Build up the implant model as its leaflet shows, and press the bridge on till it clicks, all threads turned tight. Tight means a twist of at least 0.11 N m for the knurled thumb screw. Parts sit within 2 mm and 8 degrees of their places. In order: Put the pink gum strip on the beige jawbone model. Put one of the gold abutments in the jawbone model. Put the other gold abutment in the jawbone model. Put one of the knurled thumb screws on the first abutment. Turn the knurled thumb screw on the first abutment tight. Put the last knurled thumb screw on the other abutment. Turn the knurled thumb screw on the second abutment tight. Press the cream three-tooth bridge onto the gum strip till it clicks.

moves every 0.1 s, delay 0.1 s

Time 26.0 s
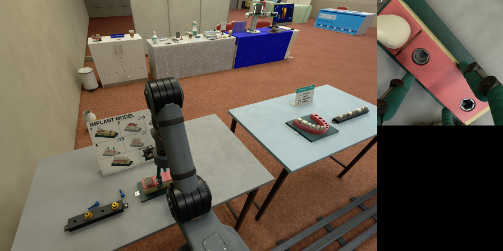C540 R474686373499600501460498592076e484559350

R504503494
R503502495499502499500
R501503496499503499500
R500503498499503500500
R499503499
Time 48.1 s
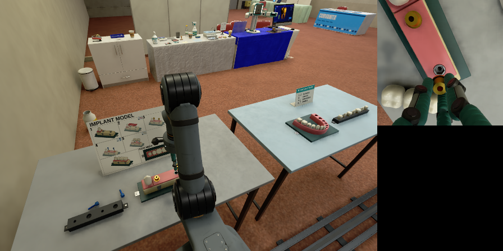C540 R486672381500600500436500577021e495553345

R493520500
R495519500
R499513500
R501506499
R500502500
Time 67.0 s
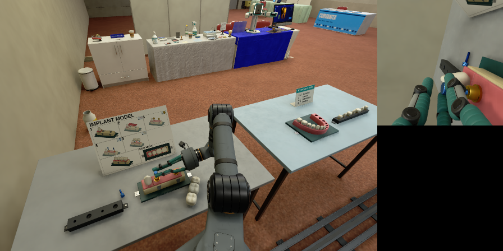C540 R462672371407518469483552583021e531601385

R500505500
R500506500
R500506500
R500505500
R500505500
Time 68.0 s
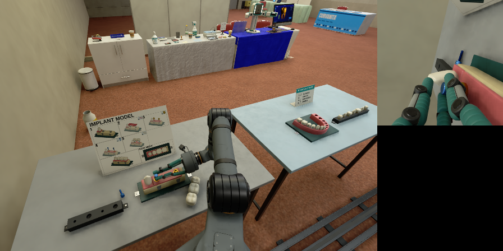C540 R462678371407519469483552584021e531606386

hold
R500500501500501500511
hold
R500500500500500500500
hold
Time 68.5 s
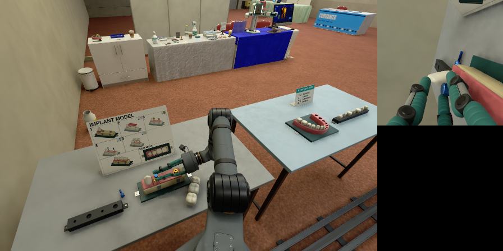C540 R462678371406519470483552584032e531606386

R501498500501499500500
R503488501506499500500
R505480502514497501489
R504483501526494501500
R501491500536490501500
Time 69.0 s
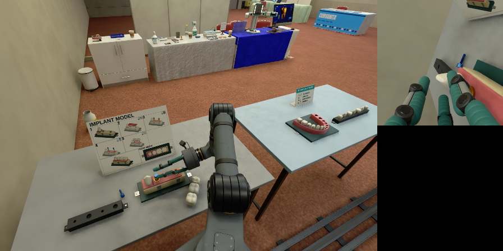C540 R464672372407523470480537591030e531599384

R498497499540487501500
R498499499541486501500
R499500499540484501500
R499500499539482500500
R498500500538480500500
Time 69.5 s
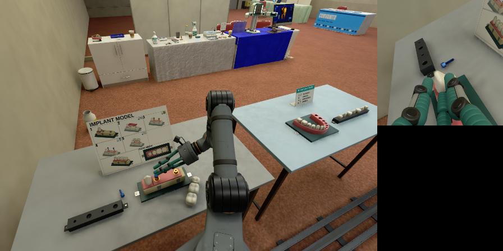C540 R463671372415544473456466583021e527583378

R498500500537479500500
R499500499536477500500
R499500499536475499500
R499500499534474499500
R498500500533473498500
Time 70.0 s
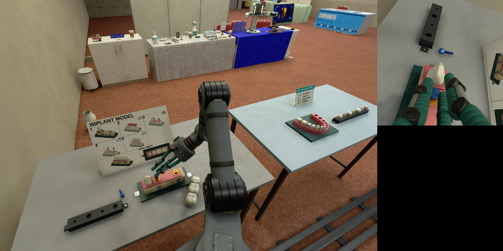C540 R462671371427564476432428517021e520570369

R499500500532472498500
R499499500530470498500
R499499500529469497500
R499500500528468496500e490488480
R499500499526466496500
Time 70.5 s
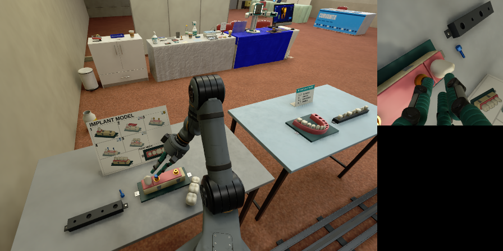C540 R462670371442579482443445439021e513561359

R500499500524466496500
R500499500522465495500
R499500500521464494500
R499500500520463494500
R500499499518462494500
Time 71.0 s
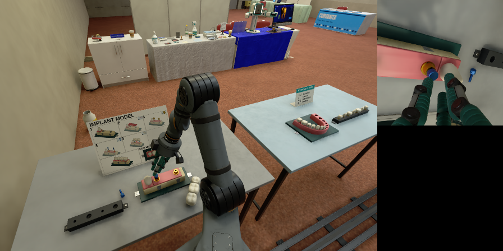C540 R462670371461591487498485401021e507556350

R499499499516461493500
R499499500515461492500
R499500500513460492500
R500500500511461491500
R500500500510460490500
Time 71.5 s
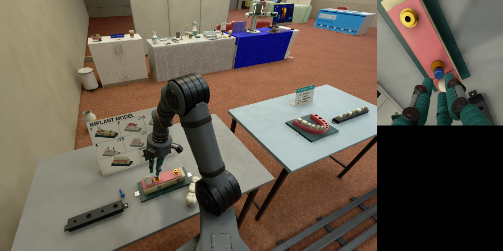C540 R461669371482598493568507427021e499554344

R499501500508461491500
R500507500505466492500
R500511500503476493500
R500508500502487496500
R500502499
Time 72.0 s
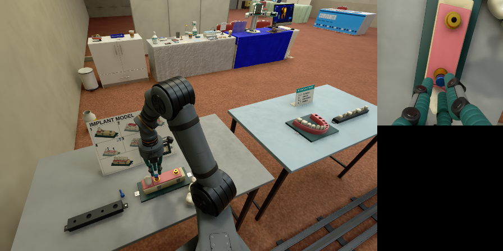C540 R461672371500600499598500480021e490556343

hold
hold
R499507499
R499513498
R499513499
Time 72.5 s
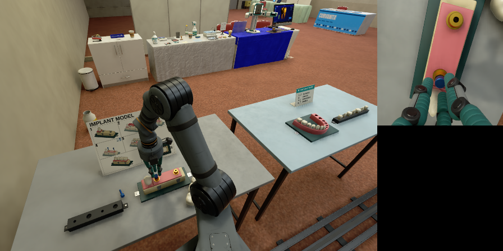C540 R461674371500600500598500481021e489556343

R500511500
R500506500
hold
hold
R500500500500500500490
hold
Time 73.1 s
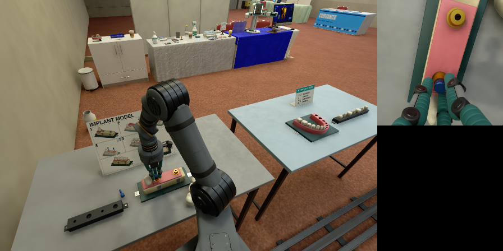C540 R461678371500600500598500481021e487559345

hold
hold
hold
hold
R500500500500504500500
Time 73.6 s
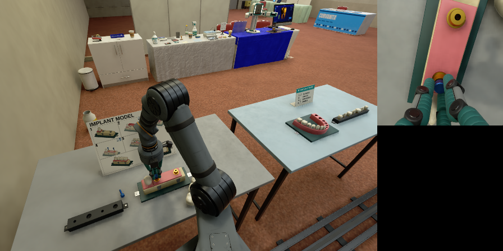C540 R461678371500600500598500481017e487559345

R500500500500522500500
R500500500500540499500
R500500500500548499500
R500500500500550500500
R500500500500551500500
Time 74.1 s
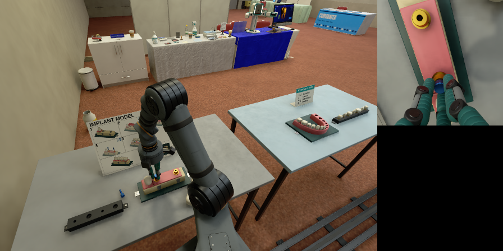C540 R461678371500600500570500428017e486558345

R500500500500551499500
R500500500500551499500
R500500500500551500500
R500500500500551500500
R500500500500550499500
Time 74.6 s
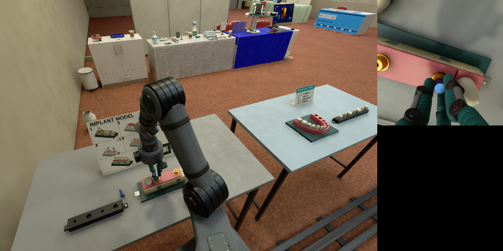C540 R461678371499600500479500402017e484557345

R500500500500550499500
R500500500500550500500
R500500500501550500500
R500500500500551499500
R500500500500550499500
